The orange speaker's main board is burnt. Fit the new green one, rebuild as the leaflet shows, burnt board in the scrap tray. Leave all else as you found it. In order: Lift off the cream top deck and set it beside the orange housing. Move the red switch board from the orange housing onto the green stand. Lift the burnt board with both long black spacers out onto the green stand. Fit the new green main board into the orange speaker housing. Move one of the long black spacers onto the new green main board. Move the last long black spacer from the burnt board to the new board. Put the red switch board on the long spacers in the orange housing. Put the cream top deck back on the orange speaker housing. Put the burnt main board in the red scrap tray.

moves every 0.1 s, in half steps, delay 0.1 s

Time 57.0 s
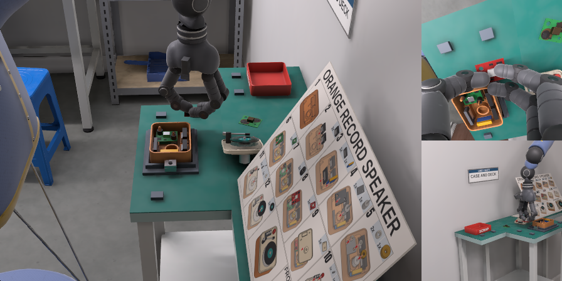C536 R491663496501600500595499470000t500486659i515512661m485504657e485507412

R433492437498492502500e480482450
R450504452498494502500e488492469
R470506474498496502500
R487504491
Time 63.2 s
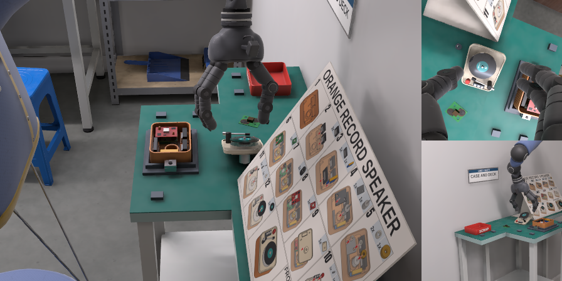C536 R516653476501592462403492479094t500440677i515557678m485557678e485508422

R514514499495530486500
R504506500496512494500
R500500502498502498500
hold
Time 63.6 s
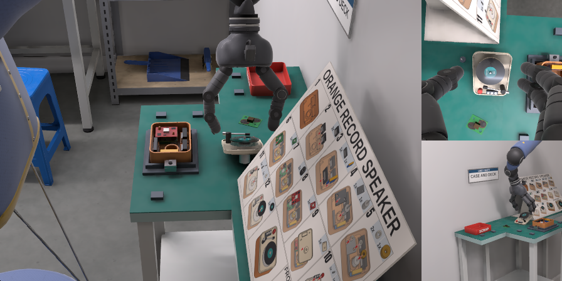C536 R519655475501591458400501498095t500440677i515558678m485558678e488512426

hold
R498512502
R498528502
R498542502
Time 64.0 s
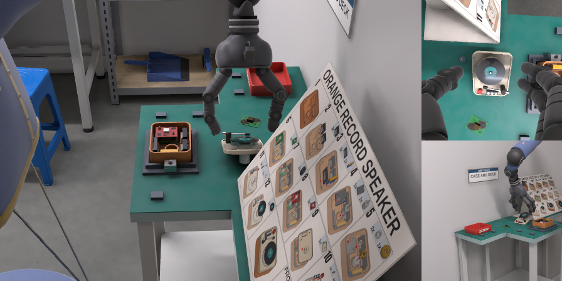C536 R519657476502591458400501498095t500440677i515558678m485558678e489512427

R500546502
R498542502e521528510
R498530502e515520509
R496514502e508512505
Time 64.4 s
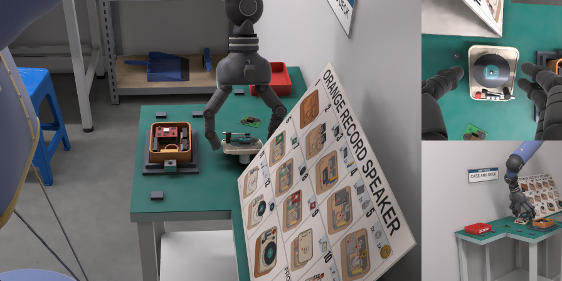C536 R519666476502591458400501498095t500440677i515558678m485558678e493518428

Re506508500
hold
hold
Rt500504500i500496500m500496500
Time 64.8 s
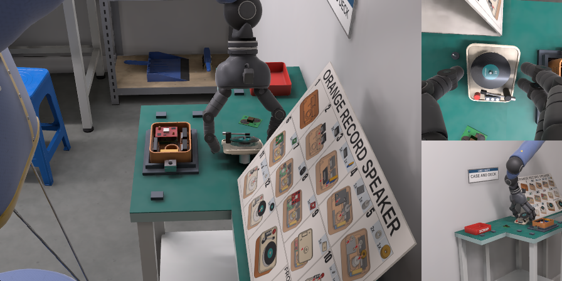C536 R519667476502591458400501498095t500440677i515558678m485558678e494519429

Ri500495500m500495500
Rt500504500i500495500
Rt500503500i500495500m500495500
Ri500495500m500495500
Rt500504500i500495500m500495500
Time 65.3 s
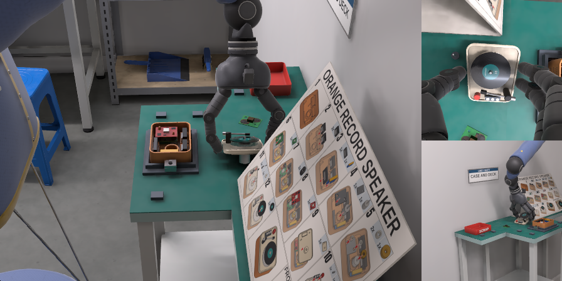C536 R519667476502591458400501498085t500445677i515553678m485553678e494519429

Rt500504500i500495500m500495500
Rt500501500i500499500m500499500
Rt500504500i500497500m500497500
Rt500508499i500495499m500495499
Rt500510499i500493499m500493499
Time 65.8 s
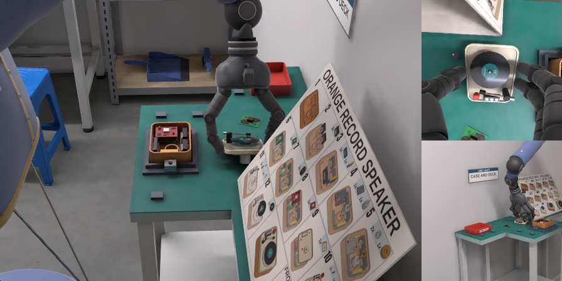C536 R519667476502591458400501498081t500446677i515550678m485550678e494519429

Rt500509499
R500496502t500510500i500492500m500492500
R500484502
R496472502
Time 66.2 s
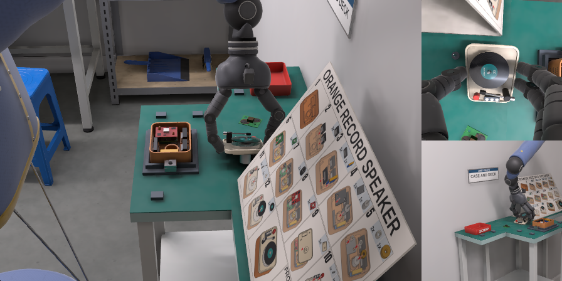C536 R519667476502591458400501498079t500447677i515549678m485549678e494519429

R486462501504500500500
R474460502510500501500
R452458502518500501500e486474421
R432460503526500502500e484476392
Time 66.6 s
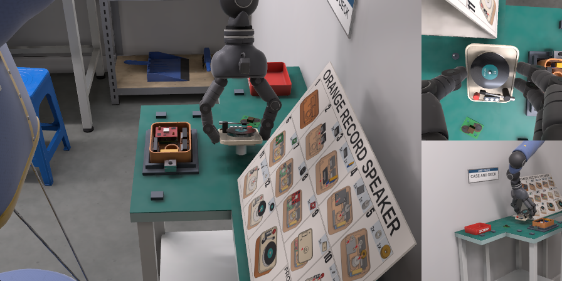C536 R516660476502593463400501498079t500447677i515549678m485549678e492515423

R416462501532500501500e486486371
R412468501534500501500e489498363
R413474503534500503500e492508369
R423480504532500505500e493516385
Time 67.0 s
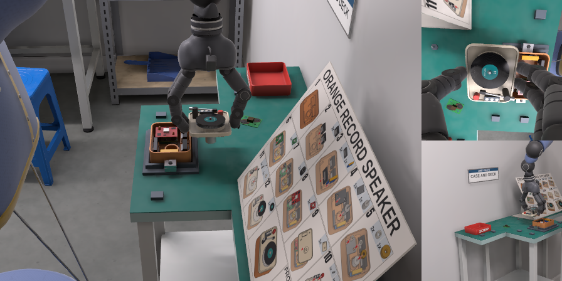C536 R499654477502599484400502497079t500447677i515549678m485549678e488511400

R441488505524500504500
R458496505516500503500
R478498504510500503500
hold
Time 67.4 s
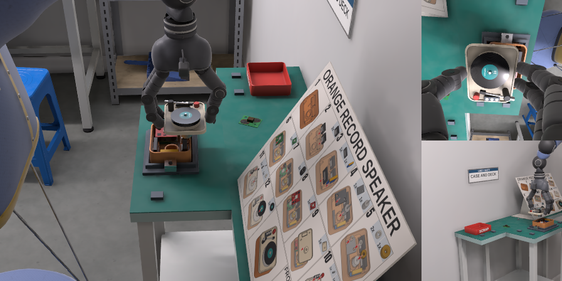C536 R488652477501600499400501497079t500447677i515549678m485549678e487513383

R498498502
hold
hold
hold
R482500501498500500500t500513498i500489499m500489499
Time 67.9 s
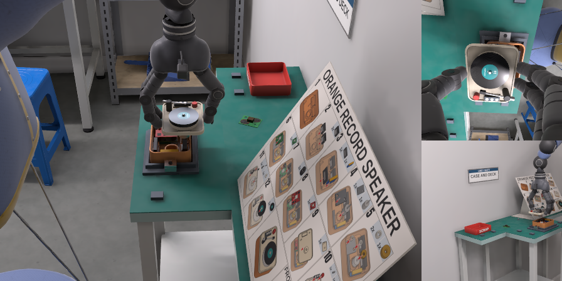C536 R488652477500600500400500497079t500447677i515549678m485549678e487514380

R466504501t500526495i500480497m500480497
R464514503496500498500t500539490i500469494m500469494
R474526502t500540490i500468493m500468493e512506521
R486534503i500466493m500466493e517516517
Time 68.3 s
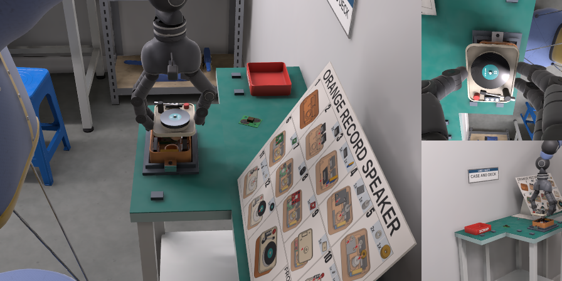C536 R483654477501600499400501498077t500449676i515549678m485549678e487514383

R494536502t500540490e521524510
R498530500e520524506
R498524502e518518503
R498520502e514516503
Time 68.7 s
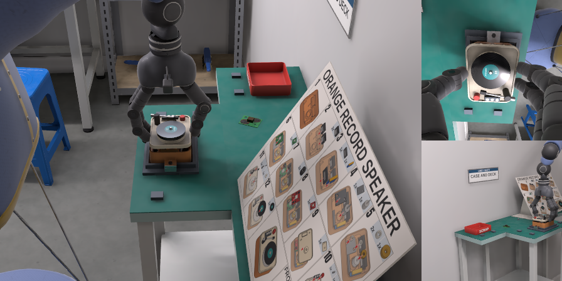C536 R481661477501600498400501498077t500449676i515549678m485549678e491517386

R498518502e514516503
R500522502e516518505
R500528502e517522507
R500528502e515520507
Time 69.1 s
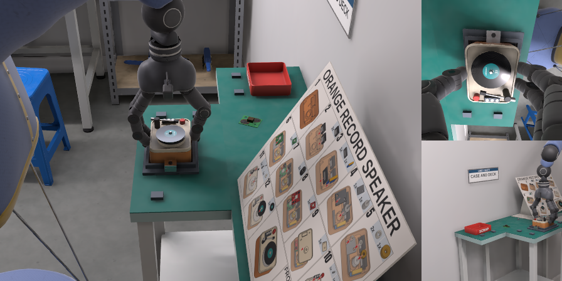C536 R481663478501600499400500497077t500449676i515548678m485549678e493519387

Re514518505
hold
hold
R500516500t500540490i500468494m500468494
R500508500
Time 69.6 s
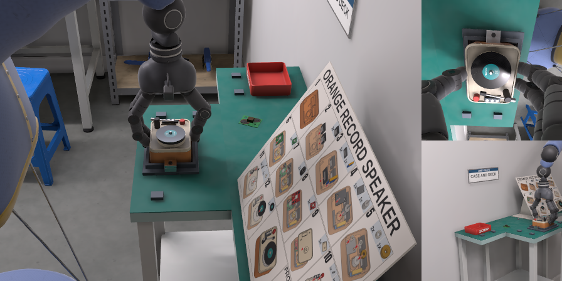C536 R481664478500600499400500497077t500449676i515549677m485549677e493519387

R500502500
R498494500
hold
hold
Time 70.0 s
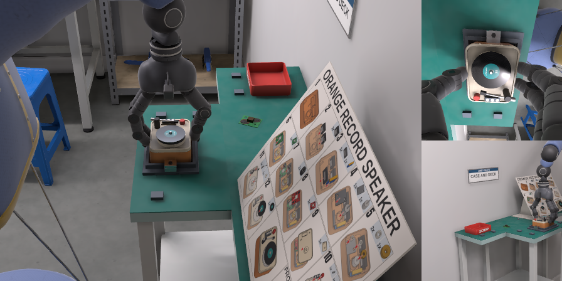C536 R481663477500600498400500497077t500450676i515549678m485549678e492519387

Rt500531494i500475496m500475496
R500496502t500511499i500491500m500491500
Rt500499500i500501500m500501500
Rt500498500i500502500m500502500
Rt500497500i500502500m500502500
Rt500496500i500503500m500503500
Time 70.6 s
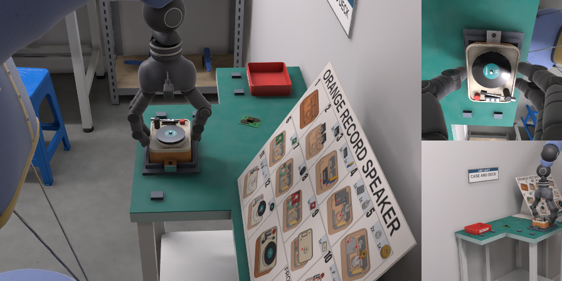C536 R481663477500600498400500497082t500447676i515552678m485552678e492519387

Rt500493500i500507500m500507500
hold
Rt500497500i500504500m500503500
Ri500501500
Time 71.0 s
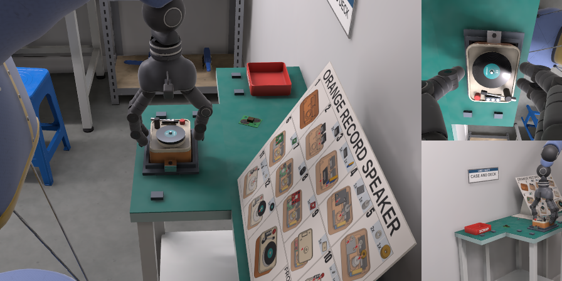C536 R481663477501600498400501498094t500441676i515557678m485558678e492519387

R498496502
R498484502
R498470502
R498456502e475476482
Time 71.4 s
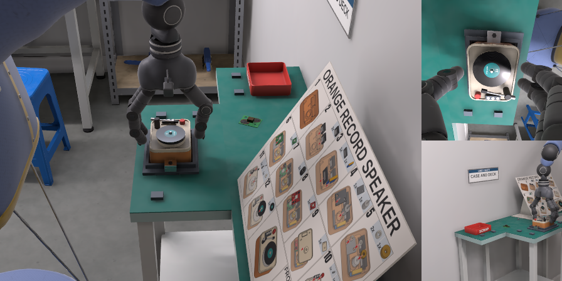C536 R481661477501600498400501498095t500441676i515558678m485558678e492518386

R498452502e471472482
R496456502e477478482
R498468502e485486485
R498482502
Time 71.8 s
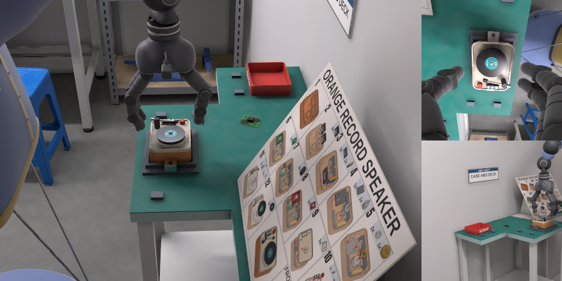C536 R481652477501600499400501497095t500441676i515558678m485558678e486513383

hold
hold
hold
R508488507500484500500t500509500i500492500m500492500
R517480513500468500500t500512500i500488500m500488500
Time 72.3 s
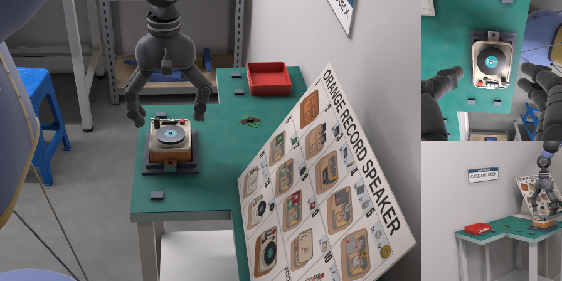C536 R481651478501600499400501498095t500441676i515558678m485558678e485511383

R527482520498456500500t500511500i500488500m500488500
R530492524498450498500t500511500i500488500m500488500e500492524
R532498527498446498500t500511500i500488500m500488500e502492528
R530500524498444498500t500511500i500488500m500488500e504496526
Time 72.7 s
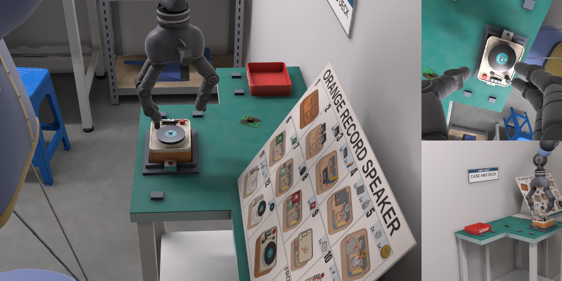C536 R486648481501600498405500469069t500454676i515545678m485545678e484510385

R530504522498444500500t500512500i500488500m500488500e506502527
R530504524498446500500t500512500i500488500m500488500e506502527
R530506524498446500500t500512500i500488500m500488500e506500529
R530506524498446498500t500512500i500488500m500488500
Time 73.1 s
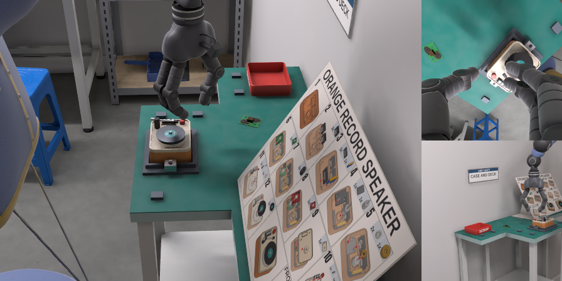C536 R493649486502600497424500434039t500469677i515530678m485530678e485509392

R532506525498446498500t500512500i500487500m500488500
R530508524498446500500t500504499i500496499m500496499
R530508522498446500500t500515494i500487496m500487496e504500530
R530508524498444498500t500504499i500496499m500497499e501498534
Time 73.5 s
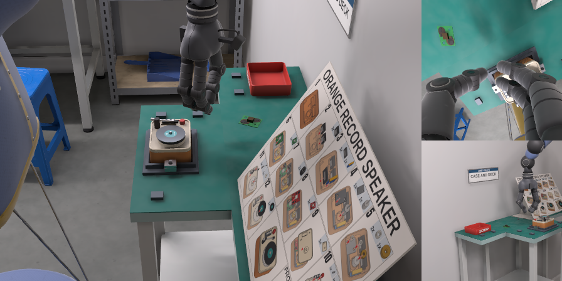C536 R500651490503600497455498411013t500482676i515517678m485517678e486509398

R530508524498444498500t500514495i500488496m500489496e501498534
R530510524496446500500t500495503i500503502m500502502e503502534
R532510525496446500500t500505499i500495499m500495499e503504534
R532512525498446500500t500492504i500505503m500505503e503504534
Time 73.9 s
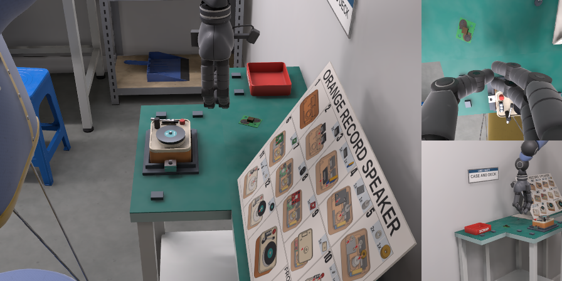C536 R507653495504600496494496400000t500492673i515509675m485509675e486508406

R530512524498444500500
R530512522496446500500
R530514524496446500500
R532514525496446500500i500501500
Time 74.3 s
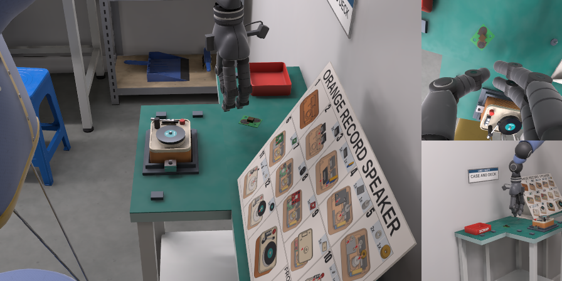C536 R514656499505600495533494406005t500485677i515513678m485513678e486508414

R530516524496444500500
R530518524498446500500e501504540
R527520520498454500500
R521520516498464500500
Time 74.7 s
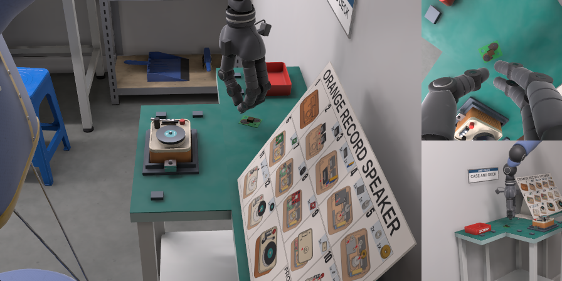C536 R521660504506600495567492426007t500484677i515513678m485514678e487509422

R511514509498478500500
hold
hold
R496496502
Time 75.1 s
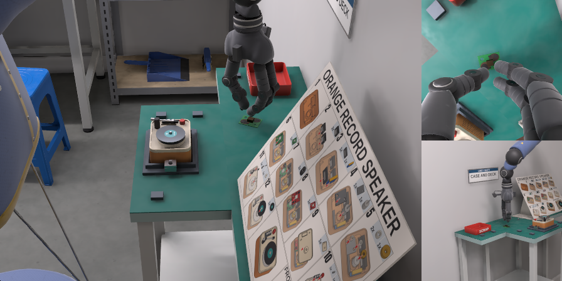C536 R524663506506600494579491439007t500484677i515514678m485514678e487510427

hold
hold
R498514502
R498530502
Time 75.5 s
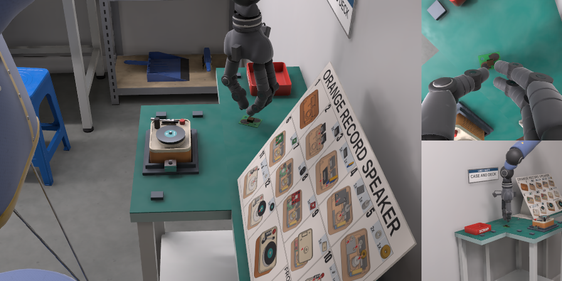C536 R524663506507600495578491439007t500484677i515514678m485514678e487510426

R498536502
R498530502
R498516502
hold
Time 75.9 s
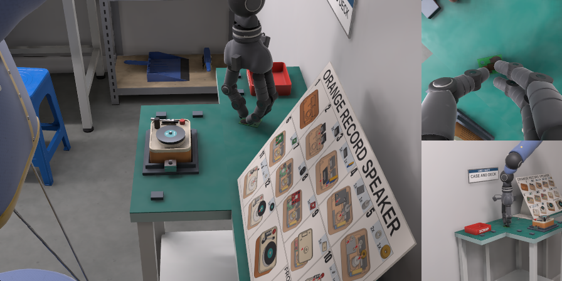C536 R524670506507600494578491439007t500484677i515514678m485514678e490514428

hold
R498498500
hold
hold
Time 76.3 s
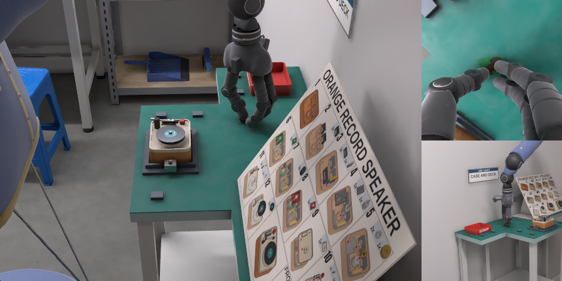C536 R524670506507600495578491439007t500484677i515514678m485514678e490514428

R500498500
hold
hold
hold
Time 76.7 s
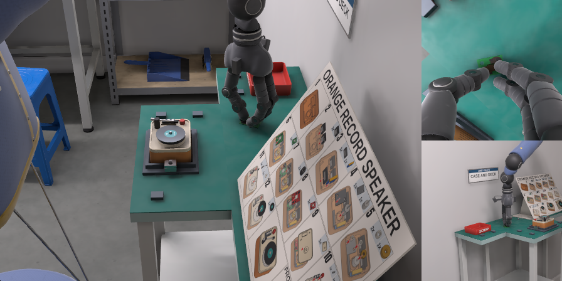C536 R524671506507600495578491439007t500484677i515514678m485514678e491514428

Rt500506500i500495500m500495500
hold
Rt500506500i500495500m500494500
Rt500504498i500496498m500497499
Rt500505497i500495497m500498498
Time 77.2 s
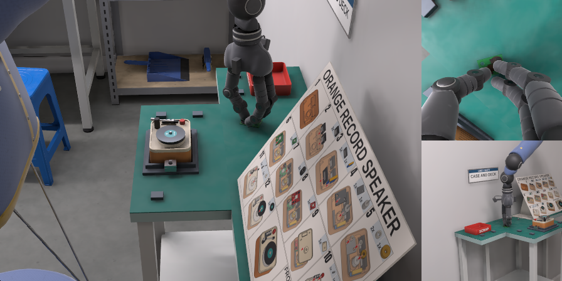C536 R524670506507600495578491439000t500488678i515512679m485509678e491514428

R498500502t500507497i500493497m500496498
hold
R498498502t500505499i500494499
R498498502t500505498m500497499
R498496502t500505498i500493498
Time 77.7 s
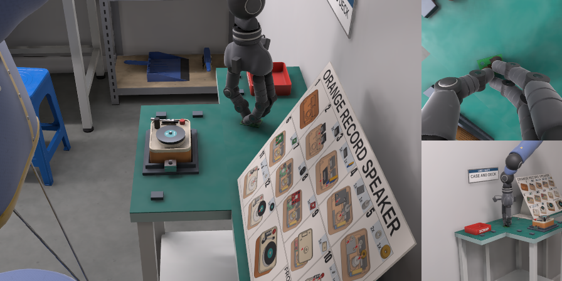C536 R524670506507600495578491438000t500493675i515509678m485506677e490514428

Rt500506497i500493497m500496498
Rm500495498
R498490502t500507497i500492497
R498476502t500508496i500492496m500495498
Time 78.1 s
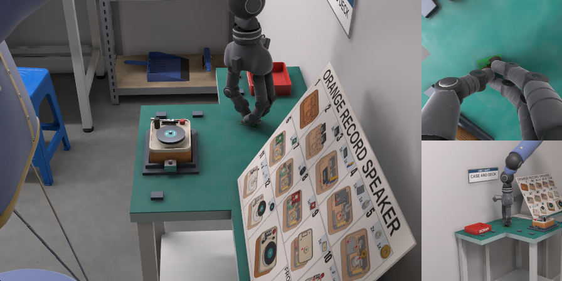C536 R524670506507600495578491439000t500493675i515508678m485506677e490514428

R499466508t500509496i500491496m500494498
R505464518
R513468541498498498500t500510495i500490495m500494497
R523470568498496498500t500511495i500489495m500493497e487500561
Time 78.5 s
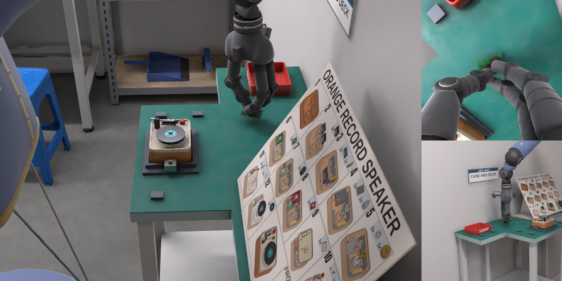C536 R525664508507600495578491439000t500493676i515508678m485505677e488511427

R529474587498496496500t500512494
R533478595498496496500i500488495m500492497
R532482597496496496500t500513493i500488494m500492496e512540575
R534486597496496496500t500514493i500487494e518550574
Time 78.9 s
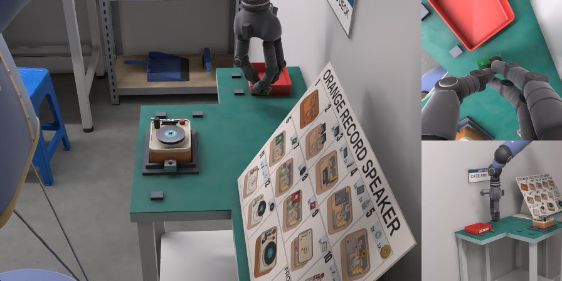C536 R532659526509599493580488441000t500493675i515508678m485504676e485512442

R535492595498496496500m500491496e523558570
R533494591498496496500t500515492i500486493e519556570
R524502574498498496500t500516492i500485493m500490495e520558558
R516510551498498496500e517550541
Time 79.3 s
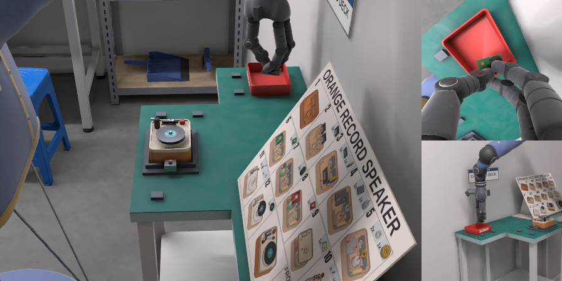C536 R539657545511599491581486444000t500493675i515508678m485504676e489523457

R508510527t500517491i500484492m500489495
R503502508i500483492
hold
R496498500502500498500
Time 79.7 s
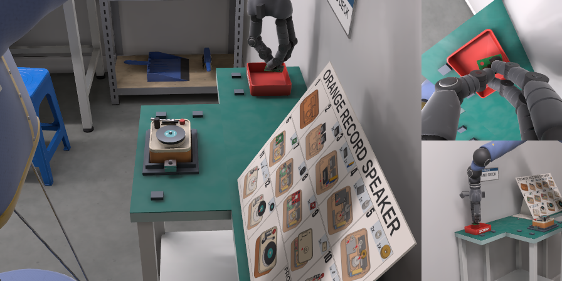C536 R541659550512599491582484444000t500494675i515509678m485503676e491529463

hold
hold
R490506495
R481516490
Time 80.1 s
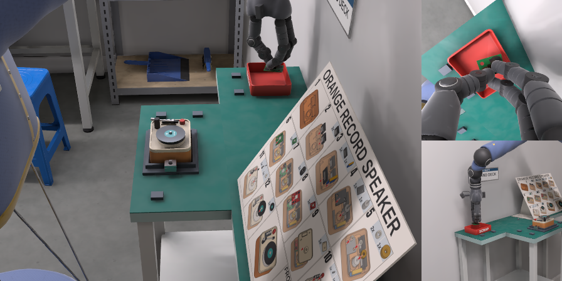C536 R541659550513599492582484444000t500494675i515509678m485503676e491529462

R485530493
R492536497
R498534500
R498524500
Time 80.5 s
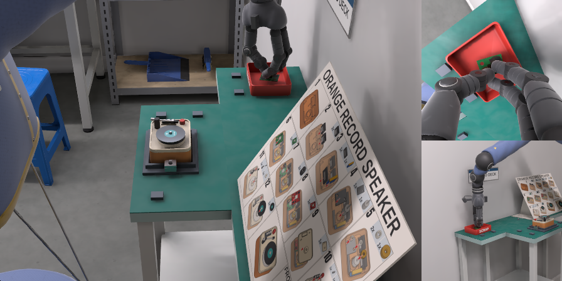C536 R539666549513599492582484444000t500494675i515509678m485503676e493531462

R498510500
hold
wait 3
Rt500511494i500489494m500494497
R498498500t500500499i500498498m500503500
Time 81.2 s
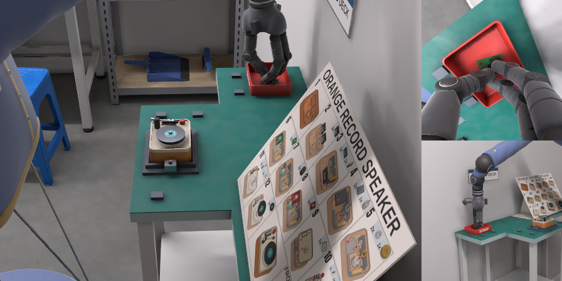C536 R539668549513599492582484444000t500494675i515509678m485503676e494533462

Rt500492501i500505500m500510502
Rt500491501i500506500
hold
hold
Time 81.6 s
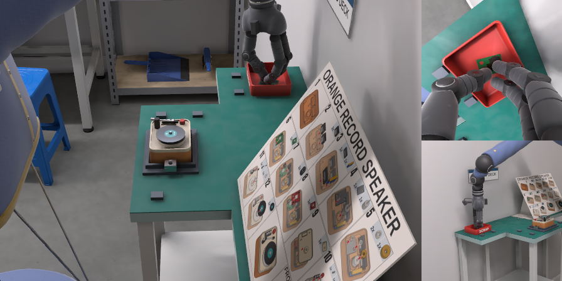C536 R539669549513599492582484444001t500487676i515512678m485511678e494533462

hold
R498496500m500501500
R498482500
R498468500
R498454500
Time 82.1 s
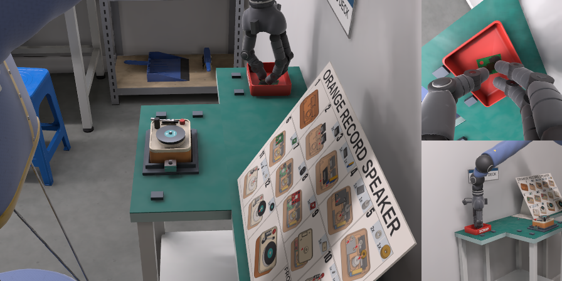C536 R539668549513599492582484444007t500484676i515514678m485514678e494533462

R498448500
R498452500
R498464500
R498480500
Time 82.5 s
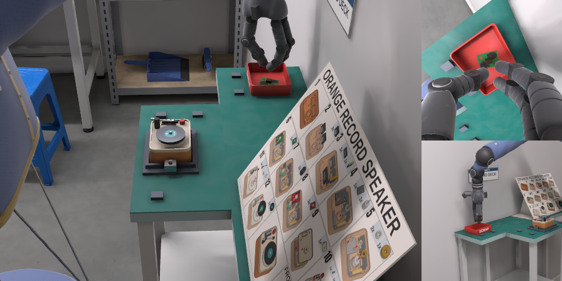C536 R539658549513599492582484444007t500484676i515514678m485514678e491527460

hold
hold
R486488495t500496500i500504500m500505500
R471476488t500487500i500513500m500513500
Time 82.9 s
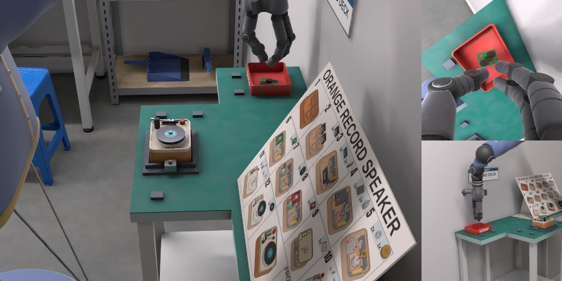C536 R538656549513599492582484444008t500484676i515514678m485514678e490526460

R458464479i500513500m500513500
R450460474
R446456474
R446458474
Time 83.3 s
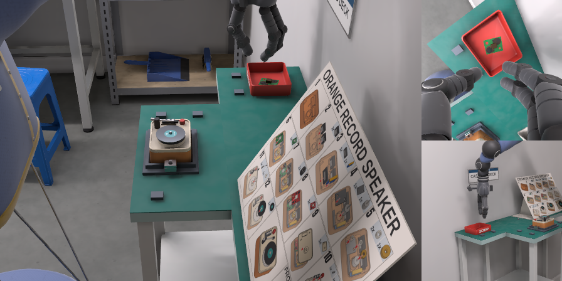C536 R530649545514599492581484444033t500472676i515527678m485527678e488520455

R446458476498500502500t500499500
R450460476
R457466483
R469474486
